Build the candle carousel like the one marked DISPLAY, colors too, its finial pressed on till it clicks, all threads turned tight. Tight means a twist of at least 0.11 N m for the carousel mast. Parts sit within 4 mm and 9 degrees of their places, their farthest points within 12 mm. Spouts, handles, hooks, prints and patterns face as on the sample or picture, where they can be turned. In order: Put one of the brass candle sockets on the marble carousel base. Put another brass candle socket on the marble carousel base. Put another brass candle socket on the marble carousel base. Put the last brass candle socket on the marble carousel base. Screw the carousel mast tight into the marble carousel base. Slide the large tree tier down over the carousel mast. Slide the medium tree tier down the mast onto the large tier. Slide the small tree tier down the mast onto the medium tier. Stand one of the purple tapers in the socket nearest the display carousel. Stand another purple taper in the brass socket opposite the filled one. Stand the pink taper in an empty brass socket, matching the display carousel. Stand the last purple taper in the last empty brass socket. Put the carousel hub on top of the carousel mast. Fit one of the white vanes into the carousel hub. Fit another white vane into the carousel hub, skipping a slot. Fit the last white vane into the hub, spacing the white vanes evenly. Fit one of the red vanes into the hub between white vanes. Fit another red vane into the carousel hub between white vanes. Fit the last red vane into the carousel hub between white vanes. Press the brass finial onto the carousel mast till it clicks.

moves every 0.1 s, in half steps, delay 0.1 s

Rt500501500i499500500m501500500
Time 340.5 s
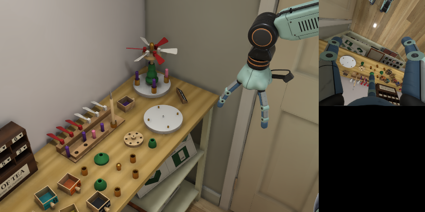C542 R567683452499600501438500421142t500418647i571541647m429541647e640587416

Rt500512500i490494500m510494500
R500498500
Rt500510499i491495499m509495499
Rt500507499i491495499m509495499
Rt500506500i490495500m510495500
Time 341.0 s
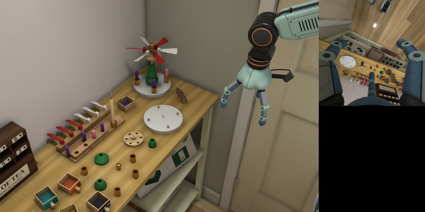C542 R567683452499600501438500421123t500430647i560535647m440535647e640587416

Rt500505500i490494500m510494500
Rt500506500i489494500m511494500
Rt500507500i490494500m510494500
Rt500508500i490494500m510494500
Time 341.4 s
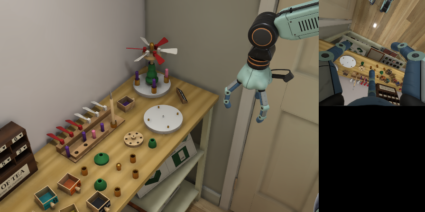C542 R567683452499600501438500421100t500438646i548528647m452528647e640587416

Rt500509500i490494500m510494500
Rt500509500i490494500m510494500
Rt500509500i490494500m510494500
Rt500511500i490494500m510494500
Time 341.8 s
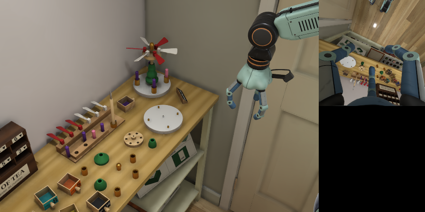C542 R567683452499600501438500421074t500449646i536521647m464521647e640587416

Rt500512500i489494500m511494500
Rt500512500i491495500m509495500
Rt500512500i495497500m505497500
Rt500512500i497498500m503498500
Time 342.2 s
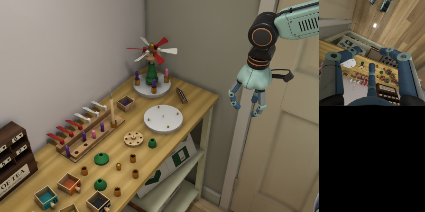C542 R567683452499600501438500421046t500463647i524514647m476514647e640587416

Rt500504499i494496498m506496498
Rt500513494i480488490m520488490
Rt500505499i494496498m506496498
Rt500512496i489494494m511494494
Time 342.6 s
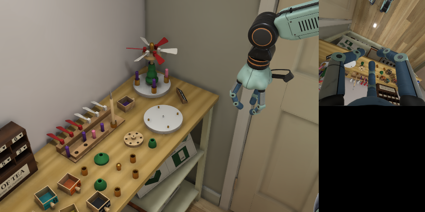C542 R567683452499600501438500421024t500474645i515509644m485509644e640587416

Rt500496503i507504504m493504504
Rt500495503i511507505m489507505
Ri512507505m488507505
Rt500498501
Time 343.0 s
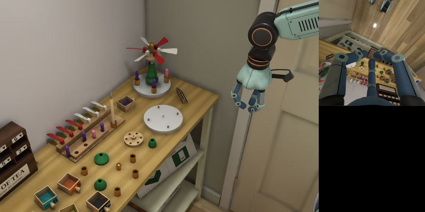C542 R567683452499600501438500421021t500478645i514508644m486508644e640587416

hold
hold
B503501500
B509505501
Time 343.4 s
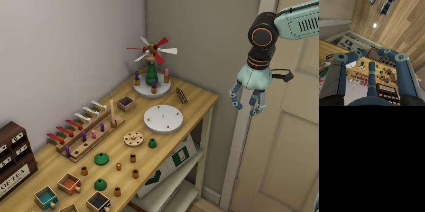C542 R567683452499600501438500421033t500476646i521512646m479512646e640587416

B519511503
B529517504
B537521505
B544525506
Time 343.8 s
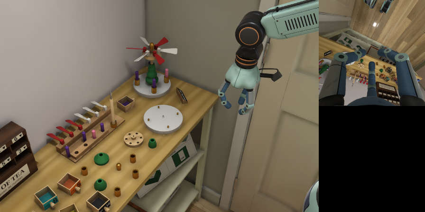C542 R556683453499600501439500421033t500476646i521512646m479512646e631587418

B549528507
B554531507
B557533508
B558533508
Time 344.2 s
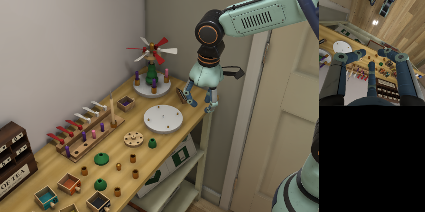C542 R530683455499600501441500420033t500476646i521512646m479512646e607587421

B556532508
B554531507
B550529507
B546526506
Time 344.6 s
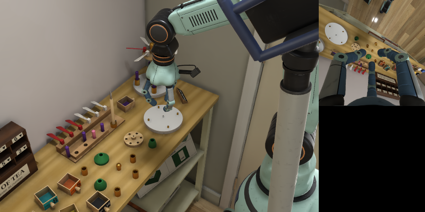C542 R500683456499600501443500418033t500476646i521512646m479512646e578587424

B540523506
B531518504
B523513503
B514508502
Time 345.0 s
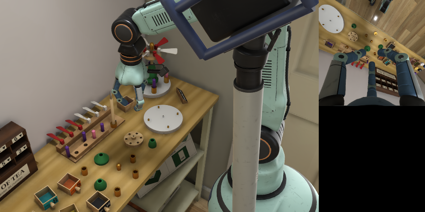C542 R481683457500600501444500417033t500476646i521512646m479512646e558587426

hold
hold
hold
hold
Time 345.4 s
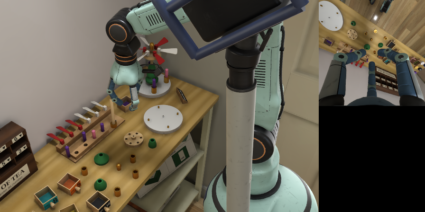C542 R479683456499600501444500417033t500476646i521512646m479512646e554587426

hold
hold
hold
R502502499
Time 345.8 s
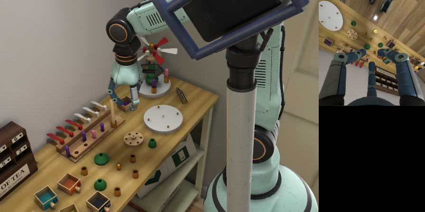C542 R479683456499600501444500417033t500476646i521512646m479512646e554587426

R501516497500498500500
R501532497500496500500
R502558495500492500500
R502582492500490500500
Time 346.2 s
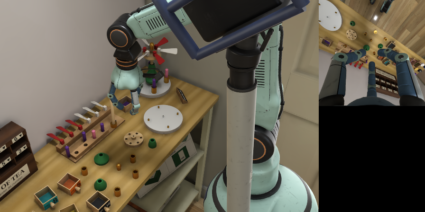C542 R479688456499600501446500416033t500476646i521512646m479512646e553587427

R501596490500488500500
R503598489500488500500
R503600489500486500500
R504600491500486500500
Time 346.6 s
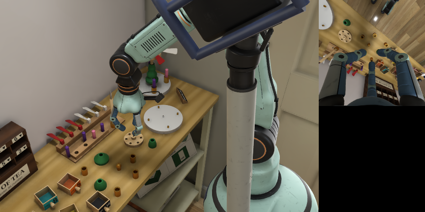C542 R480709454500600500454500411033t500476646i521512646m479512646e543589431

R504600491500488500500
R503598489501488502500
R503596489501488502500
R504590491500488500500
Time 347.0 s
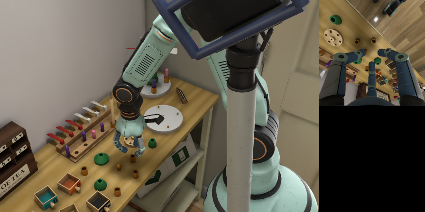C542 R480732451500600500463500407033t500476646i521512646m479512646e528595436

R503568494498492501500
R502542495498496501500
R501520497501498502500
hold
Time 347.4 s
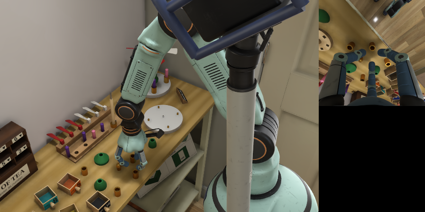C542 R481745450500600500468500405033t500476646i521512646m479512646e516602440

hold
hold
hold
R502516499
R502534499
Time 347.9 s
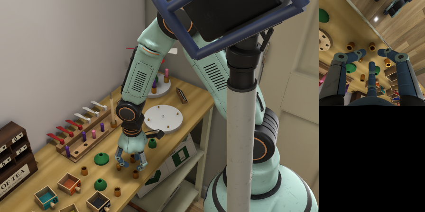C542 R481745450499600500468500405033t500476646i521512646m479512646e515603440

R502546499
R502548499t500505500i496498500m504498500
R503540501
R503524501t500505500i496498500m504498500
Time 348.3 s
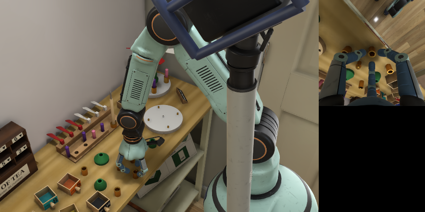C542 R481754450500600500468500405031t500477646i521512646m479512646e508609443

R500510500t500505500i496498500m504498500
Rt500505500i496498500m504498500
Rt500505500i496497500m504497500
Rt500499500i500499500m504497500
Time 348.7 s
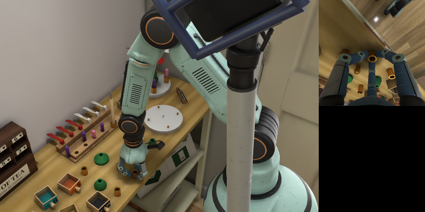C542 R481757450499600500468500405020t500483647i516510647m484509647e505611444

Rt500503498i495497497m505497497
Rt500510495i488493493m511494493
R500498500t500512494i486492492m512493492
R501486502t500511495i487493493m511493494
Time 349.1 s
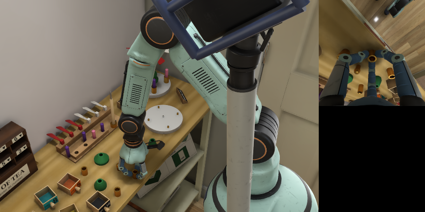C542 R481757450499600500468500405017t500484646i515508646m486508646e505611444

R504472507
R512462521500510500500
R521458537499522498500m511493494
R528452553499530498500
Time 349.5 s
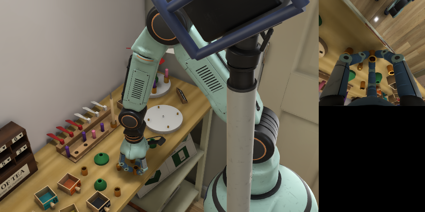C542 R482752452499600500465500406016t500485646i515509646m487508646e510607443

R532448565500534500500
R537450569500534500500
R538456571502534499500t500511495i485491492m513492493
R537464573502536499500t500513494i483490491m515491491
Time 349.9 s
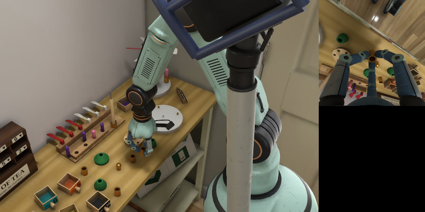C542 R489741465499600500444499417016t500485646i515509646m487508646e522600446

R538472575499536498500t500514493i482489489m517490490
R540482578499536498500
R541492580502534499500
R541498580502534499500i482490489
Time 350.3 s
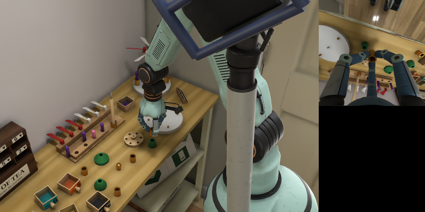C542 R498735482500600499424499436015t500485646i514508646m487508646e530598450

R541502580502536499500
R542510582502536499500
R541516580502536499500
R542520582502536499500
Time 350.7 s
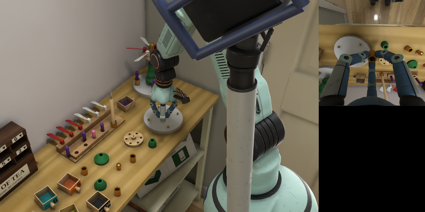C542 R507735500499600500409499458015t500485646i514508646m487508646e532600458

R542524582502534499500
R541530580502534499500
R537530573502532499500
R528522553502524499500
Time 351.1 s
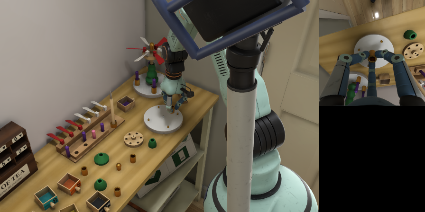C542 R516741518500600500401500484015t500485646i514508646m487508646e534607470

R516514532500516500500
R506506515
R503502505502502499500
hold
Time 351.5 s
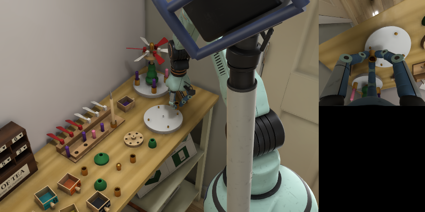C542 R521744526500600499400500497015t500485646i514508646m487508646e535612477

hold
hold
hold
hold
R503510501
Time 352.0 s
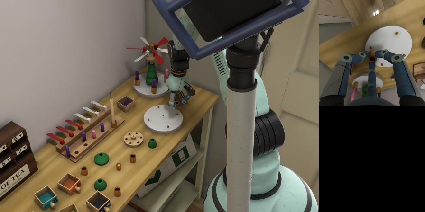C542 R521744526500600500400500497015t500485646i514508646m487508646e535611476

R507520501
R507526501
R504526500
R503522501
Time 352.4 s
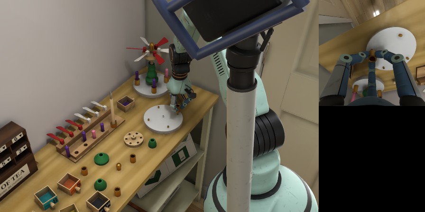C542 R522749526500600500400500497015t500485646i514508646m487508646e535613479

R502518499
R500514500
R500512500
hold
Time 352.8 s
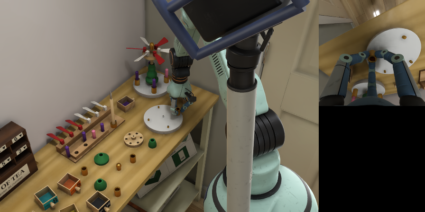C542 R522752526500600500400500497015t500485646i514508646m487508646e534616481

R500502500
hold
R500502500m516489490
hold
hold
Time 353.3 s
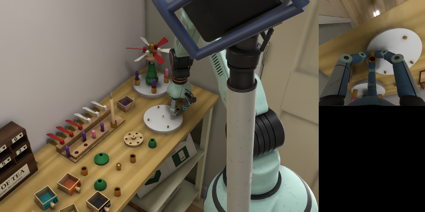C542 R522753526500600500400500497015t500485646i514508646m487508646e534616481

Rt500507497i491494496m509495496
R500500500t500501500i500499500m501500500
Rt500498500i502501500m498501500
Rt500496500i503502500m497502500
Rt500494500i504503500m495503500
Rt500494500i505503500m495503500
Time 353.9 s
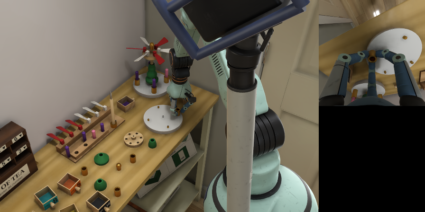C542 R522753526500600500400500497022t500482646i517510646m484510646e534616481

Ri503501500m497502500
R500494500i501500500
R499482498
R495470491500498500500t500499500i501500500m499500500
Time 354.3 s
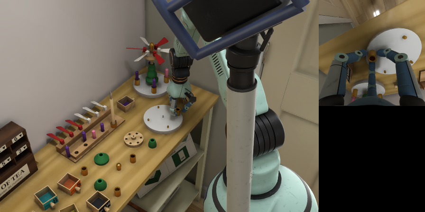C542 R522752526500600500400500497030t500477646i520512646m480512646e534616481

R480466472500488500500
R463470452500480500500
R449474435500474500500
R443478424498470501500
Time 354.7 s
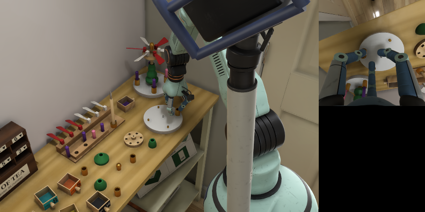C542 R517745519500600501401500487032t500476646i521512646m479512646e533611474

R442482422498466501500
R444488421500466500500
R441494421500466500500
R440498419498466501500
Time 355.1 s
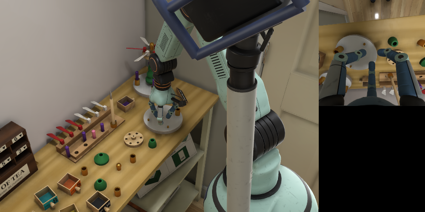C542 R504742501500600501407501462032t500476646i521512646m479512646e529605464

R439498417498468501500
R440500419498466501500
R445504428498466501500
R449512435498466501500
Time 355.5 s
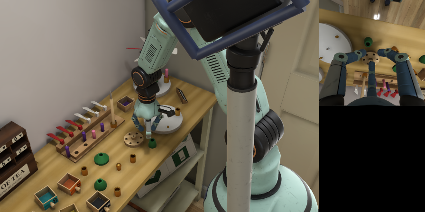C542 R490742483500600501420500439032t500476646i521512646m479512646e523603455

R452526435498470501500
R454536439500476500500
R465534455500482500500
R481524474498488501500
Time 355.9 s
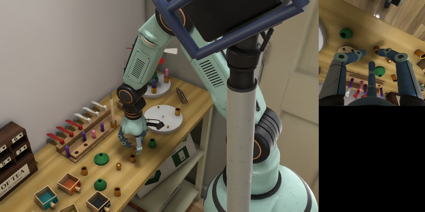C542 R480748470500600501435501424032t500476646i521512646m479512646e515606450

R492512491498494501500
R498504497
hold
hold
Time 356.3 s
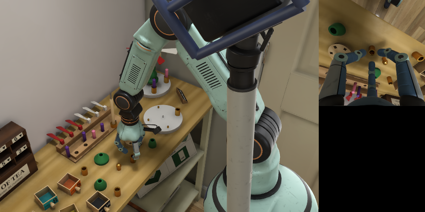C542 R478750467500600500438500422032t500476646i521512646m479512646e511609450

hold
R500510500
R500520500
R499526498
R499526498t500504500i496498500m504498500
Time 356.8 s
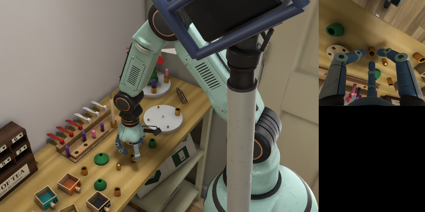C542 R478752467500600500438500422032t500476646i521512646m479512646e510610451

R500522500
R500516500t500504500i496498500m504498500
Rt500504500i496498500m504498500
Rt500504500i496498500m504498500
